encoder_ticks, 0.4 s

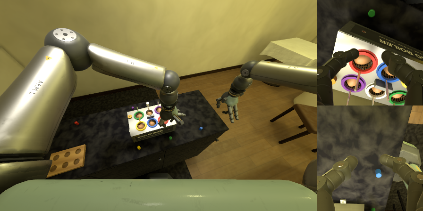R joints 104 53 -125 84 -67 10 -85, 558 -430 1031, 0 -1 -100, -90 -43 1, 31, tips 0 -27 145, 23 100 132, 0 22 146, -23 103 129. L joints 104 4 -111 104 -64 8 135, 433 -56 1070, 1 -6 -100, -57 82 -6, 32, tips 0 26 145, 23 -103 129, 0 -23 147, -23 -99 132. Torso joints 888. Base. Head 0 52. Camera 131 -2 1612, 62 0 -79, 0 -100 0
3231,2649,621,2999,1284,2163,1082,31,0,-27,145,23,100,132,0,22,146,-23,103,129,3236,2090,785,3234,1321,2134,3587,32,0,26,145,23,-103,129,0,-23,147,-23,-99,132,888,0,0,2048,2049,2634

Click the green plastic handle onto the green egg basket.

3230,2648,621,2999,1284,2163,1083,32,0,-26,144,23,103,129,0,24,147,-23,102,130,3164,1981,696,3162,1381,2094,3438,32,0,25,144,23,-102,130,0,-24,146,-23,-103,129,889,0,0,2048,2048,2634
